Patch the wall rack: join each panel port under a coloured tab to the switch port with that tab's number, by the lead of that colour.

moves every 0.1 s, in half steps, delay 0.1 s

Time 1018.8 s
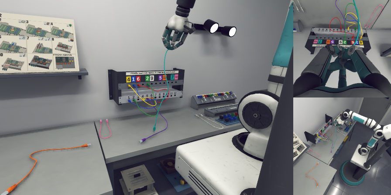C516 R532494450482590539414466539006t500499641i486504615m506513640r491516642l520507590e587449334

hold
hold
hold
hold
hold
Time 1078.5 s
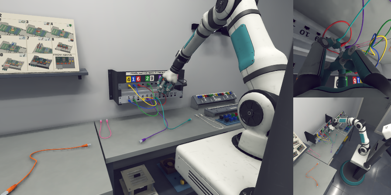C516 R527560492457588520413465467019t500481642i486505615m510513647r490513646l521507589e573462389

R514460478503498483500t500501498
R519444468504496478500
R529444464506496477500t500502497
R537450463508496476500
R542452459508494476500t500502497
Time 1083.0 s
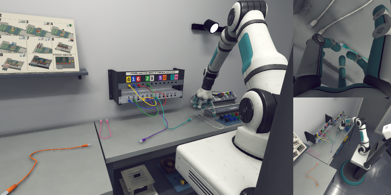C516 R593590494491598519409500459022t500481632i596469641m511515633r489516633l445482653e589469400

Rl520506497
Rl520507495
R498498497l519506494
Rt500499500l519506493
Rl518506491
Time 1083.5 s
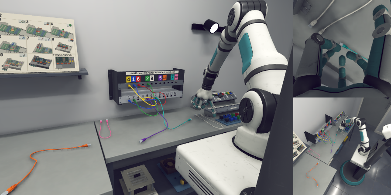C516 R593590494491598519409500459021t500482633i596469641m511515633r489516633l472491649e589469400

Rl517506490
Rl516505489
Ri491503505l515505488
Ri487504506l514505487
Ri480506508l513504486
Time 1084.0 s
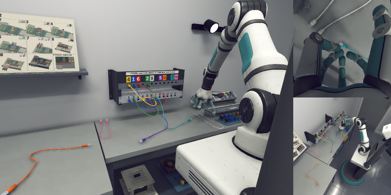C516 R592590494491598519409500459022t500481633i595469642m511515633r489516633l500500634e589469400

Ri480506507l512504485
Ri480507505l511504485
Ri480507504l510503484
Ri479507502l507502486
Ri479507501l504501489
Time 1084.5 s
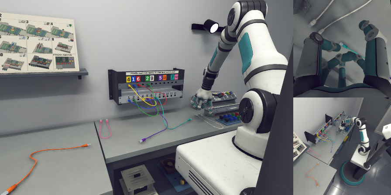C516 R592590494491598519409500459022t500481633i566479652m511516633r489516633l517506613e589469400

Ri479507499l501501492
Ri480507498l500500493
Ri480506496l499500493
Ri480506495l499500493
Ri481506493
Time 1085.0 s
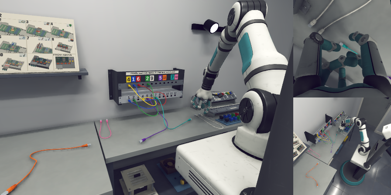C516 R592590494491598519409500459022t500481633i535489651m511516633r489516633l521507598e589469400

R501500504i482506492
R496508522i482506491
R493518539i483505490
R491524547i484505489
R491522547i485505488
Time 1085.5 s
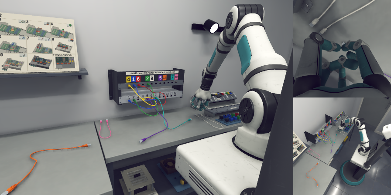C516 R592592499491598519409500458022t500481633i508497640m511516633r489516633l520507594e589473403

R493520546i486505487
R493518539i487504486
R496510522i488504485
Ri491503486
Ri494502488
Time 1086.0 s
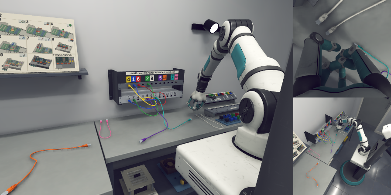C516 R589597510491598518409500458022t500482633i488504621m511516633r489516633l520507593e588482412

Ri495502489
Ri495502489
hold
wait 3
R518514498500502500500
R535530498503504501500
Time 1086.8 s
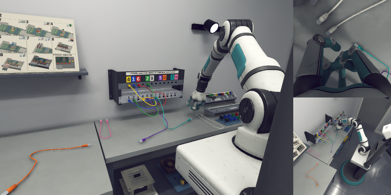C516 R589597510491598519409500459022t500481633i486505615m511516633r489516633l520508590e588481412

R541538496503504501500
R537538497503504501500
R524534500
R512530504
R502524506
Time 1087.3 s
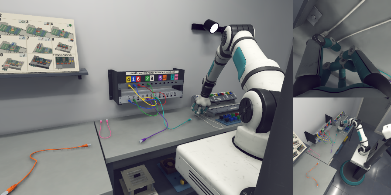C516 R598607510491597521408500462022t500481633i486505615m511516633r489516633l520508590e593486415

R498522504
R498516501
R499510498
R499508498
R499508498
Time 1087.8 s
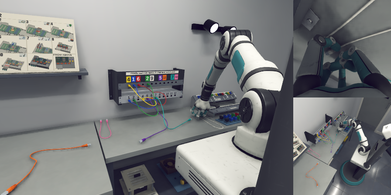C516 R598612511492597521408500461022t500481633i486505615m511516633r489516633l520508590e593490417

R499506498
hold
R499498503
R500498510
R499498513
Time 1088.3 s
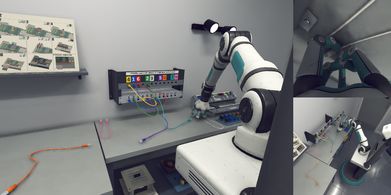C516 R598614512492597521408500461022t500481633i486505615m511515633r489516633l520508590e593491418

R497500514
R497498514
R497498514
R500498514
R499500513
